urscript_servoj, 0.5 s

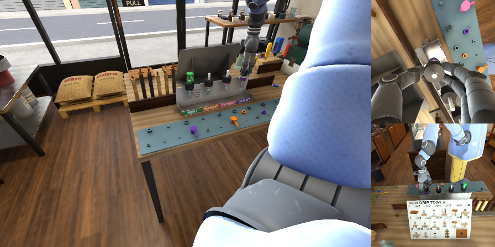R joints -16 137 -35 85 -37 49 -25, 519 -927 987, -3 2 -100, -60 80 4, 36, tips 0 -29 176, 15 29 178, -15 29 178. Torso joints 551. Base. Camera 114 -68 1374, 54 -52 -66, -70 -71 0
servoj([-0.2835, 2.3843, -0.6031, 1.4914, -0.6451, 0.8612, -0.4418])
rq_move(195)
set_thumb([0.000, -0.029, 0.176])
set_index([0.015, 0.029, 0.178])
set_middle([-0.015, 0.029, 0.178])
set_torso([0.551])
set_base([0.000, 0.000, 0.0000])

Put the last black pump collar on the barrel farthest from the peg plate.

servoj([-0.3859, 2.5156, -0.7593, 1.5516, -0.2668, 0.8615, -1.2743])
rq_move(219)
set_thumb([0.000, -0.019, 0.173])
set_index([0.015, 0.022, 0.176])
set_middle([-0.015, 0.020, 0.176])
set_torso([0.550])
set_base([0.000, 0.000, 0.0003])
